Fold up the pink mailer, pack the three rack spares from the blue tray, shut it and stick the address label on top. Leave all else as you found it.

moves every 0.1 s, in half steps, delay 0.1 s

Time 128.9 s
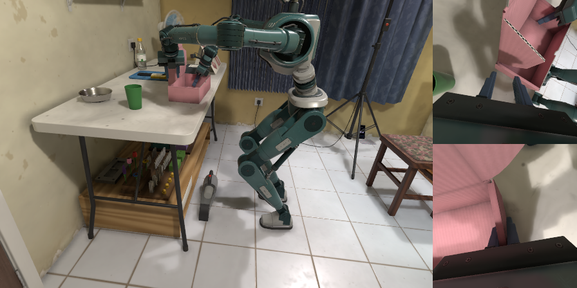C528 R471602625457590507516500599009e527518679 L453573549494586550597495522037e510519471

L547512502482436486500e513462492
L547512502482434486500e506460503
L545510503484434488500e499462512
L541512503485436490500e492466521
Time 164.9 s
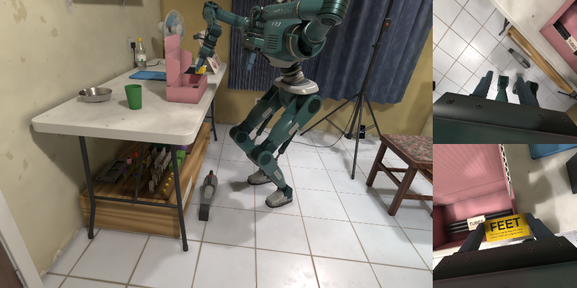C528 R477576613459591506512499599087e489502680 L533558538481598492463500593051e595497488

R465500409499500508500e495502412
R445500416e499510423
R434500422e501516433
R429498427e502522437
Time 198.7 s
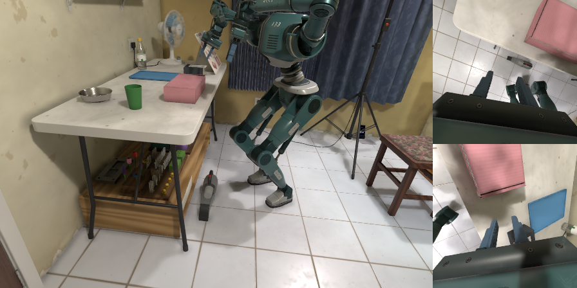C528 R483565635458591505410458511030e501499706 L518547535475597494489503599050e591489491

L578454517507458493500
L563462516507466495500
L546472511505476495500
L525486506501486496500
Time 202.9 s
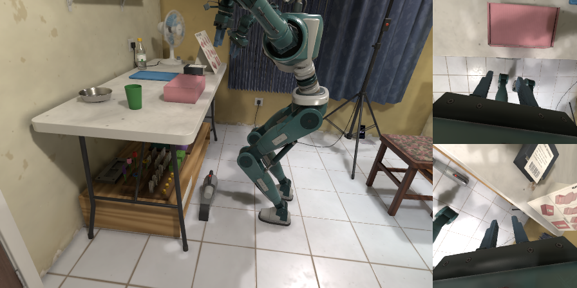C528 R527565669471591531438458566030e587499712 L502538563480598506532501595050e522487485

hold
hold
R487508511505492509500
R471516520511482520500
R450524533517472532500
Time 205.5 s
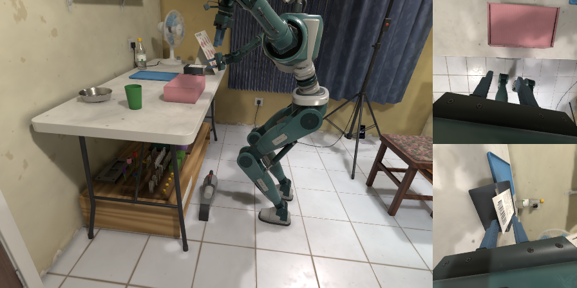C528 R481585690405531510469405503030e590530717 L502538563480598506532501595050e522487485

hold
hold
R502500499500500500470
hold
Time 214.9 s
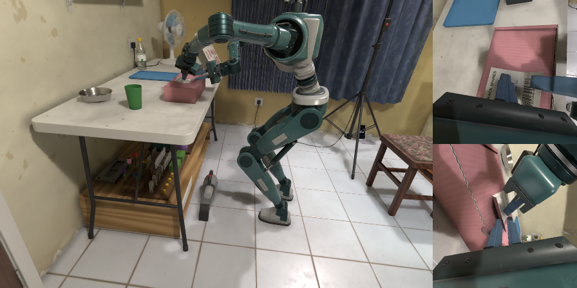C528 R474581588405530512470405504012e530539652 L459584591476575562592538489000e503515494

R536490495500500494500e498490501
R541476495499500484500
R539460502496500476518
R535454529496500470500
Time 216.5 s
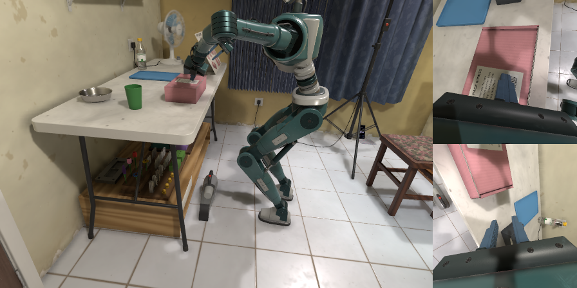C528 R493562633430571508430429509030e555523700 L470584589476576561592538489000e506513490

L503468489496500499500
R500500500 L502444468492498501500
L504440440487496500530
L506448414485494501500
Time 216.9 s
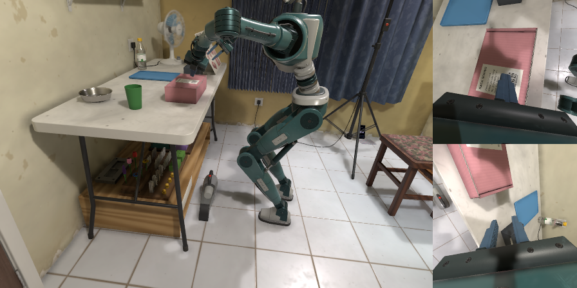C528 R493562633430571509430429509030e555523700 L471576584476578558592537488000e509511487

L507460399481494500500
L510464388479492500500
L509464386479492499500
L510466388479492499500
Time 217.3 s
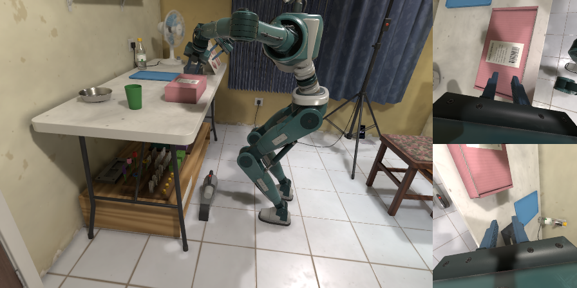C528 R493562633430571509430429509030e555523700 L472567563472585545592536488030e521512473

L507468393479492500500
L506474410481494500500
L506480433485496499500
L503490463
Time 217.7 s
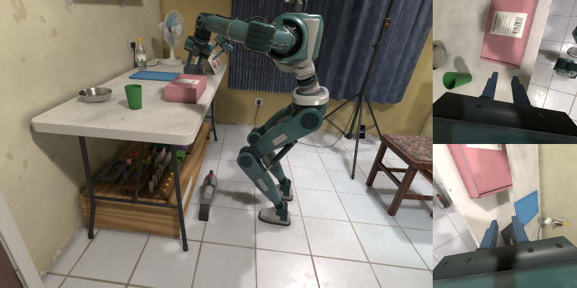C528 R493562633430571509430429509030e555523700 L474560541471590531593534488030e535519464

L500496487
hold
hold
B500500501
B499501506
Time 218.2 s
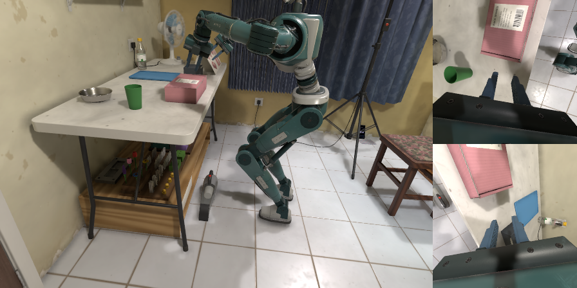C528 R493562633430571509430429509030e555523700 L474560539471591530593534488030e535520463

B496503516
B493506527
L501500498 B490508539
B487510549
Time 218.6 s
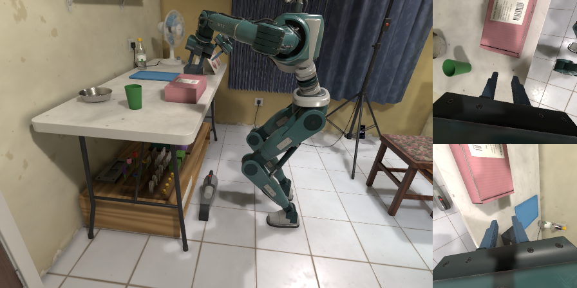C528 R492562627429571505430429506030e551523696 L477560532470591528594534492030e542520459

B484512558
B482513565
B481514571
L500500500 B480515576
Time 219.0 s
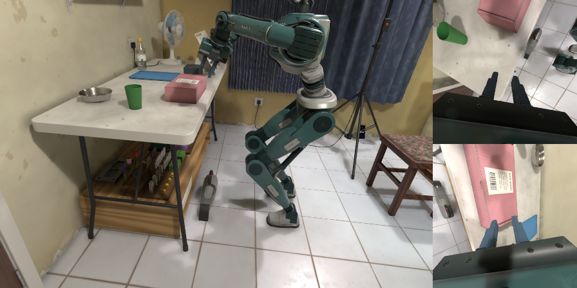C528 R491562598430571492430429492030e534523675 L495560502465591522594534510030e577520441

B480515579
B479515580
B479515579
B480515577
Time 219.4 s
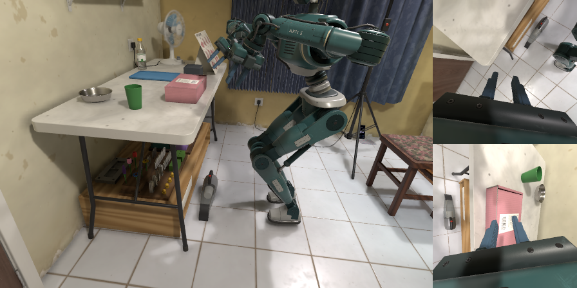C528 R497562563433571476433429476030e521523648 L523560471460591513589534532030e618520431

B481515573
B482514567
B484512559
B487510551
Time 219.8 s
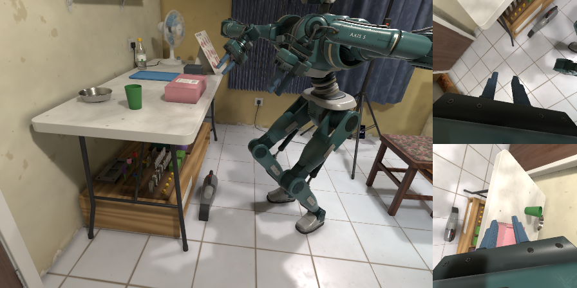C528 R510562534440571462440429463030e516523623 L555560449458591505580534550030e654520430

B490508541
B492506530
B495504519
B498502508
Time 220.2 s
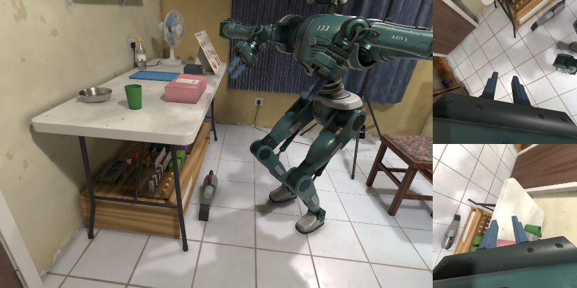C528 R518562521444571456444429457030e515523612 L572560441458591501574534558030e669520431

hold
hold
hold
hold
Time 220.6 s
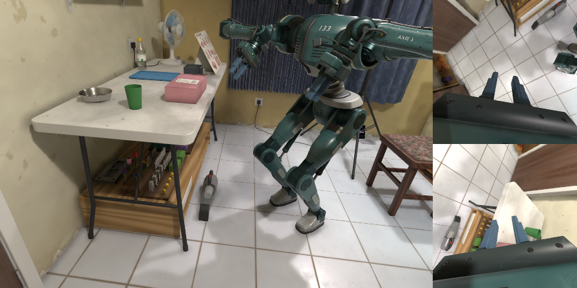C528 R519562519445571455445429456030e515523611 L574560440458591500573534559030e671520432

R505512516502508492530
R512524538505520482500
R520536560506530472500
R526546575508538464500
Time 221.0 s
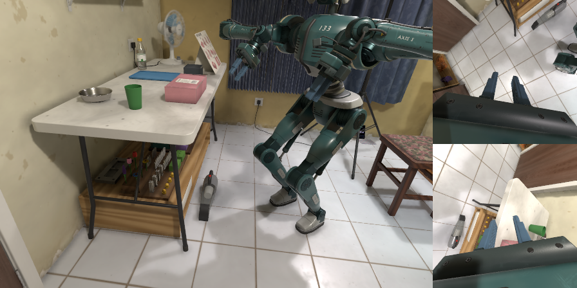C528 R521565525447576462435435460044e515525613 L574560440458591500573534559030e671520432

R529552581510542460500
R529552581510544460500
R531552582511544458500
R533552583511544458500
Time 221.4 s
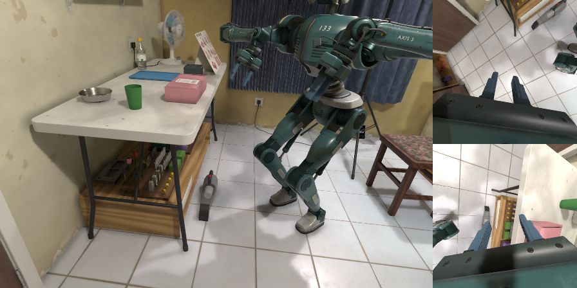C528 R527576542463591482410460481060e516531622 L574560440458591500573534559030e671520432

R534552584511544458500e517520561
R533554583510542460500e522514569
R529558577508536464500e528518571
R523564571507530470500
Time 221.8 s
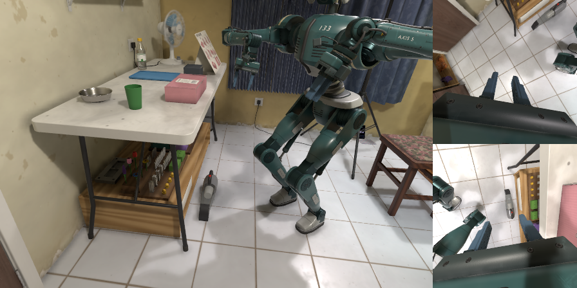C528 R535587560489599496401489510060e521535636 L574560440458591500573534559030e671520432

R513574561505518482500
R506584553
R501590548
R500594547502498501500
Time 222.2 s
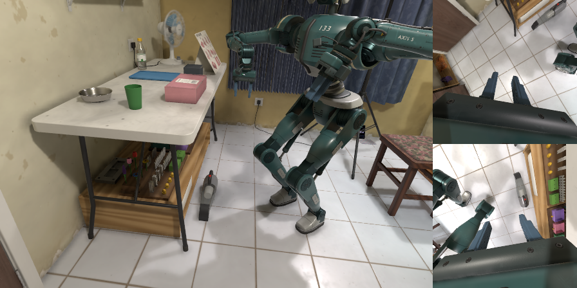C528 R538604572500600500402500521060e528540647 L574560440458591500573534559030e671520432

R499594549502496501500
R499594549
R499594549500498500500
R498594551500496500500
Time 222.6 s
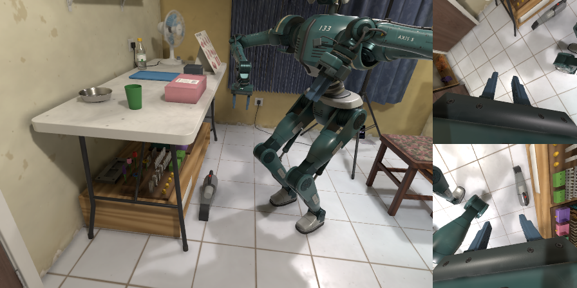C528 R538624582500600500402500519060e534545654 L574560440458591500573534559030e671520432

R495590552499494502500
R495586552499494502500e512508511
R497584553500494500500
R495580552500494500500
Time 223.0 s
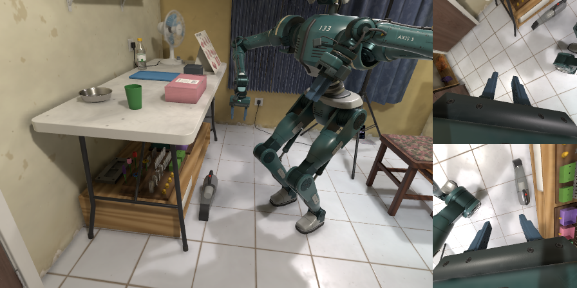C528 R537644593500600500401500515060e537547656 L574560440458591500573534559030e671520432

R497566544500494500500
R497548530
R499526515500498500500
hold
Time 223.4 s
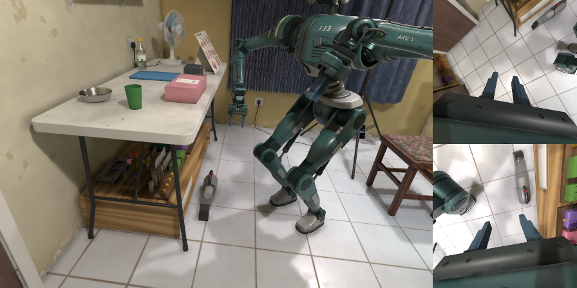C528 R537657601500600500401500512060e538550656 L574560440458591500573534559030e671520432

hold
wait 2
R500500500
R500504500 L500504500
R500512500e500512500 L500512500e500512500
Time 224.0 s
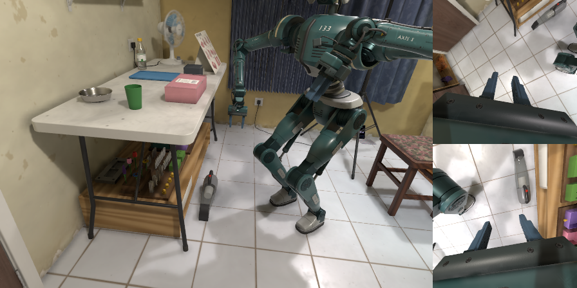C528 R536657601500600500401500511060e538550656 L574560440458591500573534559030e671520432

R500522500e500522500 L500524500e500524500
R500532500e500532500 L500532500e500534500
R500538500e498538499 L500538500e500538500
R502546501e498546499 L500546500e500544500
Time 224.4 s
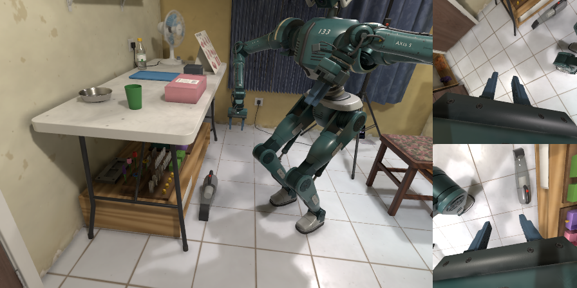C528 R536663602500600500401500511060e538557656 L574566440458591500573534559030e671526432

R500554500e499550497 L500554500e500548500
R500552500e499550497 L500552500e500546500
R500548500e501548498 L500548500e500546500
R500544500e500544500 L500542500e500544500
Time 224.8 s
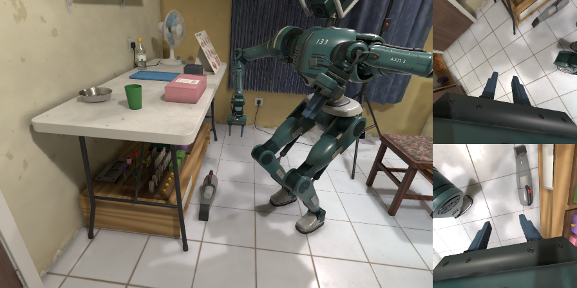C528 R537672602500600500401500511060e538565656 L574576440458591500574534559030e671534432

R500542500e500544500 L500544500e500544500
R498542499e500544500 L500542500e500544500
R499544502e500544500 L500544500e500544500
R500546500e500544500 L500546500e500544500
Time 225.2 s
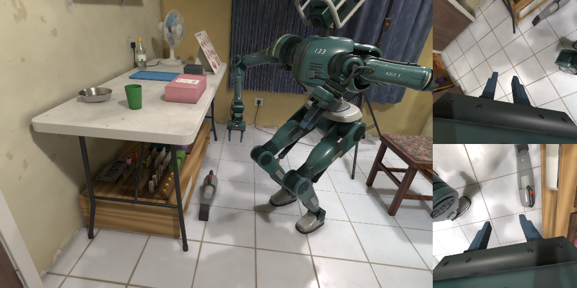C528 R537682601500600500401500511060e538574656 L574585440458591500573534559030e671544432

R500542500e500542500 L500542500e500542500
R500538500e500540500 L500540500e500540500
R500540500e500542500 L500540500e500542500
R500542500e500542500 L500540500e500542500
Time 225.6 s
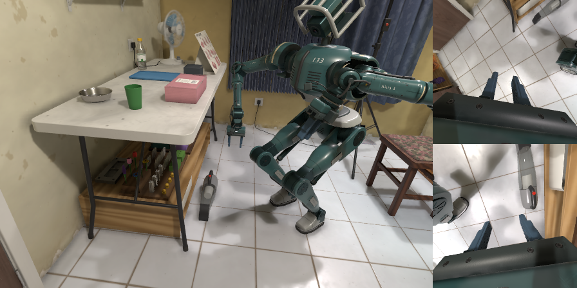C528 R536692601500600500401500511060e538586656 L574595440458591500573534559030e671555432

R500544500e500542500 L500542500e500542500
R500540500e500540500 L500540500e500540500
R500540500e500540500 L500542500e500540500
R500538500e501538503 L500538500e500540500
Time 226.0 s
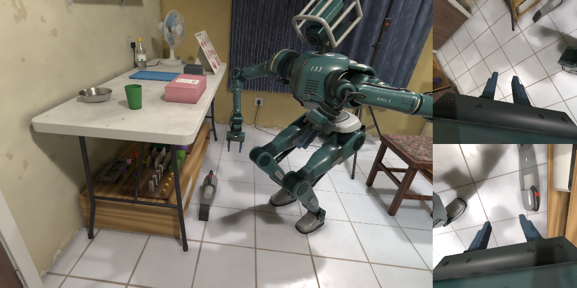C528 R537701601500600500401500511060e538594655 L574604440458591500573534559030e671564432

R500542500e500542500 L500542500e500542500
R500540500e500542500 L500540500e500542500
R500542500e500542500 L500542500e500542500
R500540500e500542500 L500542500e500542500
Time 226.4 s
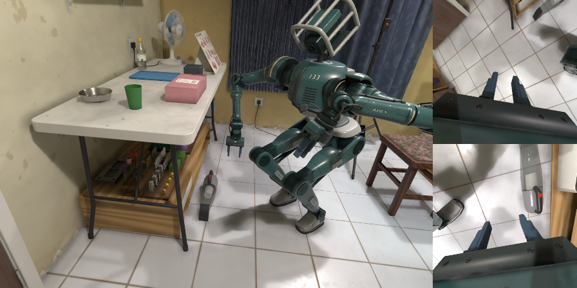C528 R537709601500600500401500511060e538601656 L574612440458591500573534559030e671570432

R500542500e500542500 L500544500e500542500
R500542500e500542500 L500540500e500542500
R500538500e501540503 L500538500e500542500
R500530500e502534505 L500530500e498540499
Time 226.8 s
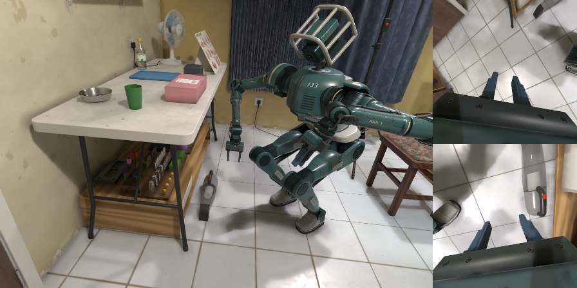C528 R536718602500600500401500511060e538610656 L574621440458591500573534559030e671579432

R500520500e500524504 L500520500e498528499
hold
L500502500
hold
